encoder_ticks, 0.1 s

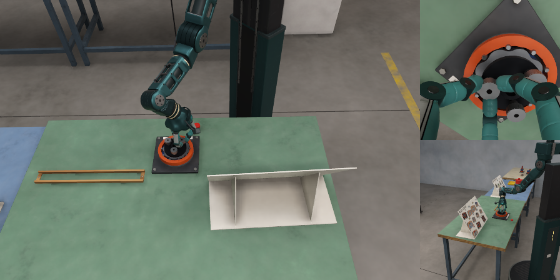R joints -19 33 46 27 -109 45, 456 177 876, 0 -1 -100, 91 -41 0, 18, tips 0 -18 152, 15 9 152, -14 8 152. Torso joints 825. Base. Camera 882 886 1859, -40 -50 -77, -75 66 -4
1833,2424,2570,2353,812,2560,18,0,-18,152,15,9,152,-14,8,152,825,0,0,2048

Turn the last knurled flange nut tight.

1863,2330,2737,2473,915,2854,3,0,-4,146,2,-1,144,-2,-2,144,825,0,0,2048
